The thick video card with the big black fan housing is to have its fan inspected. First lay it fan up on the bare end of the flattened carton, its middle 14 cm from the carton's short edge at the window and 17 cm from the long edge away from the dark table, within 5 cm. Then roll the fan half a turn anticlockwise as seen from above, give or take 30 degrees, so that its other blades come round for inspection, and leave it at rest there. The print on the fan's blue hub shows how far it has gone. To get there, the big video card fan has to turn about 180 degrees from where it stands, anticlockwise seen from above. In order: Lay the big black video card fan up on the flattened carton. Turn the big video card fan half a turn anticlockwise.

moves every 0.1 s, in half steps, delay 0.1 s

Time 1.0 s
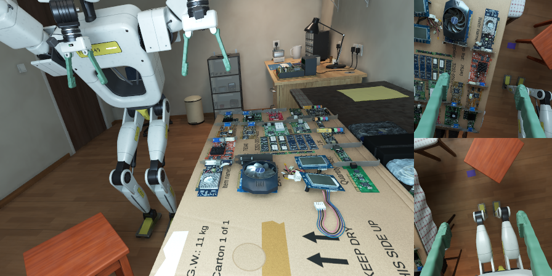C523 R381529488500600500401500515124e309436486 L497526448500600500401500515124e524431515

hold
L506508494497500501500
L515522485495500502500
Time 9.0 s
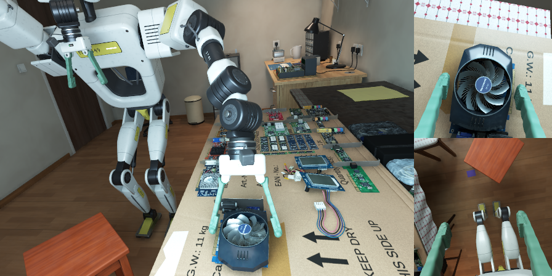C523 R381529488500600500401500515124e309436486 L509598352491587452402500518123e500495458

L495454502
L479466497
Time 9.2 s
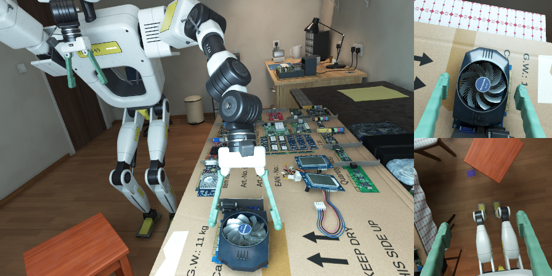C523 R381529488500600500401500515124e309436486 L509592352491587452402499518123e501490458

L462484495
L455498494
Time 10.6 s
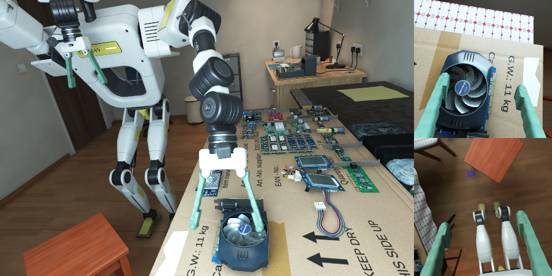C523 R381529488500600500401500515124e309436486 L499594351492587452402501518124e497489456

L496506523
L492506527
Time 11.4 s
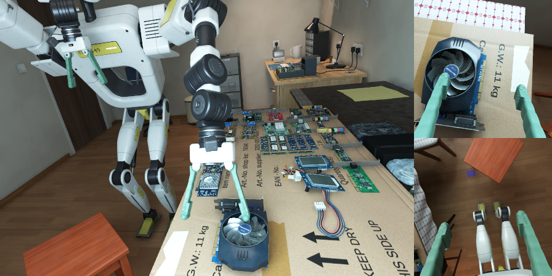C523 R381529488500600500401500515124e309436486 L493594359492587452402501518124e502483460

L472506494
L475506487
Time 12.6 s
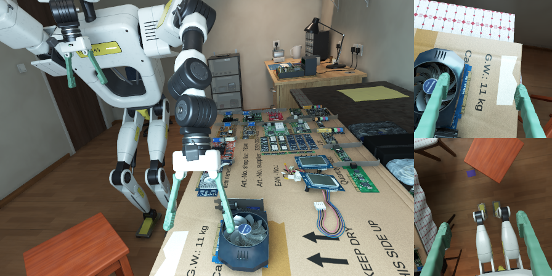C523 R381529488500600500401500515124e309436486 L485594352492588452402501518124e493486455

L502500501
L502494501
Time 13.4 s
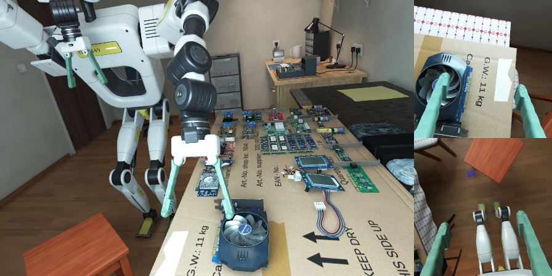C523 R381529488500600500401500515124e309436486 L485583354491587452402500518123e498477458

L506434535e539450533
L506438535
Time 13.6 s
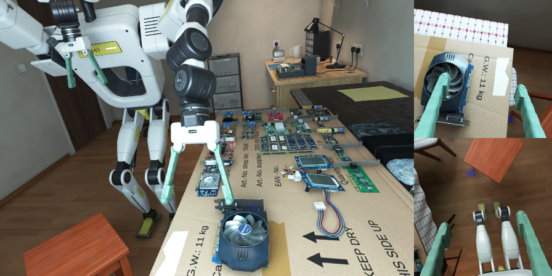C523 R381529488500600500401500515124e309436486 L486575358491587452402500518123e502471462

L504452525
L502470517
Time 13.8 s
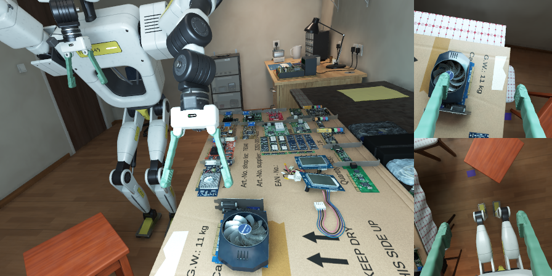C523 R381529488500600500401500515124e309435486 L486570360491587452402500518123e504468464

L502488508
hold
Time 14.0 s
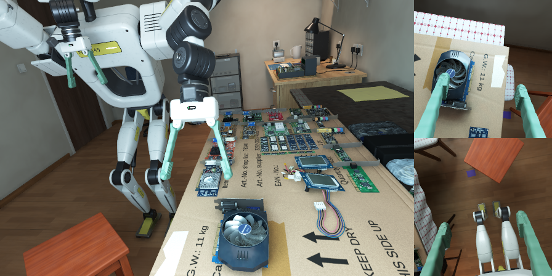C523 R381529488500600500401500515124e309436486 L487567362491587452402500518123e506465466

L498500499
hold
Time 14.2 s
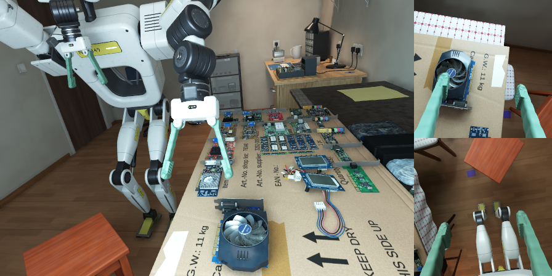C523 R381529488500600500401500515124e309436486 L487568362491588453402500518123e506465466

hold
L500500500
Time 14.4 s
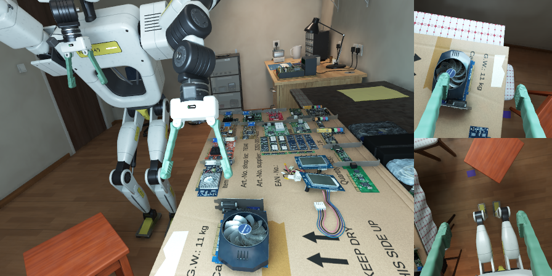C523 R381529488500600500401500515124e309435486 L487567362491588453402500518123e506465466

hold
hold
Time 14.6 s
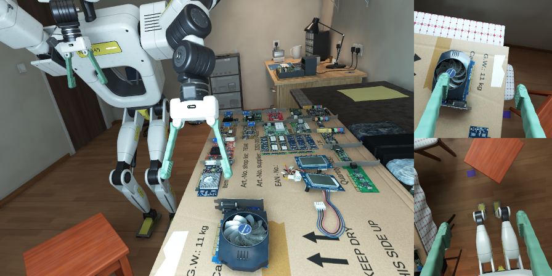C523 R381529488500600500401500515124e309435486 L487567362491588453402500518123e506465466

hold
hold
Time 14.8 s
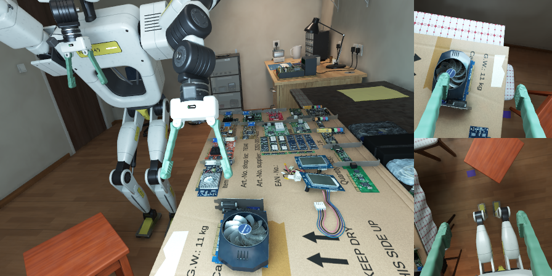C523 R381529488500600500401500515124e309435486 L487567362491588453402500518123e506465466

hold
hold
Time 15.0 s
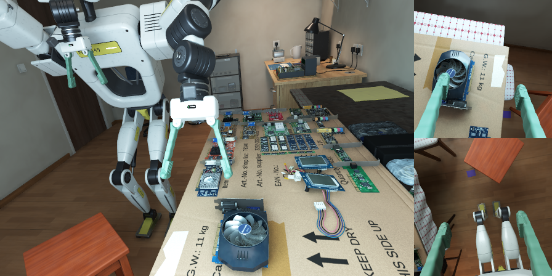C523 R381529488500600500401500515124e309435486 L487567362491588453402500518123e506465466

hold
hold
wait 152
done
